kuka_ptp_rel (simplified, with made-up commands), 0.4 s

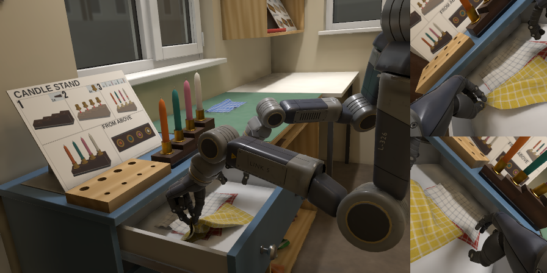R joints 37 29 -76 87 6 -64 37, 517 -88 692, 0 0 -100, 99 11 0, 47, tips 15 16 124, 24 78 125, 6 78 126, -10 40 66, -21 40 59. L joints 34 18 -45 88 12 -65 1, 526 163 699, -3 1 -100, -98 20 3, 0, tips 15 -42 124, 27 -51 125, 4 -51 123, -10 -43 56, -22 -42 51. Torso joints 505. Base. Camera 151 787 1121, 44 -85 -29, -90 -44 -8

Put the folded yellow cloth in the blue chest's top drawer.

L: PTP_REL {A1 3.48, A2 -5.19, A3 0.49, A4 2.18, A5 -1.24, A6 -0.44, A7 -4.51}
